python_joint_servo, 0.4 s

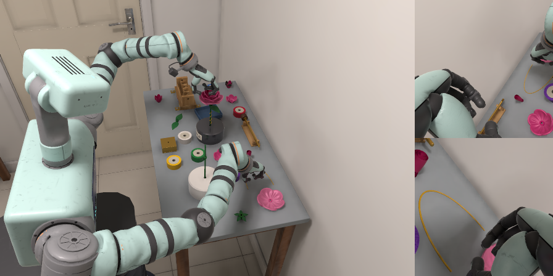R joints 81 1 -56 51 53 -82 81, 614 119 849, 0 0 -100, 99 13 0, 7, tips 14 25 91, 15 53 91, 5 37 62. L joints 63 93 -25 116 118 -92 57, 480 313 1108, 0 0 -100, -97 25 0, 12, tips 15 -22 91, 15 -57 92, 5 -37 62. Torso joints 211. Base. Camera 265 -609 1754, 18 72 -67, 97 -23 1
right.servo_j([1.419, 0.025, -0.982, 0.887, 0.922, -1.433, 1.411])
right.gripper.move(0.007)
right.move_thumb(0.014, 0.025, 0.091)
right.move_index(0.015, 0.053, 0.091)
right.move_middle(0.005, 0.037, 0.062)
left.servo_j([1.106, 1.619, -0.443, 2.016, 2.059, -1.599, 0.994])
left.gripper.move(0.012)
left.move_thumb(0.015, -0.022, 0.091)
left.move_index(0.015, -0.057, 0.092)
left.move_middle(0.005, -0.037, 0.062)
torso.move(0.211)
base.move(0.000, 0.000, 0.000)

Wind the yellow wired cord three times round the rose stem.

right.servo_j([1.428, -0.047, -1.158, 0.736, 0.922, -1.274, 1.477])
right.move_index(0.014, 0.053, 0.091)
left.servo_j([1.107, 1.617, -0.445, 2.017, 2.058, -1.601, 0.996])
left.move_thumb(0.014, -0.022, 0.090)
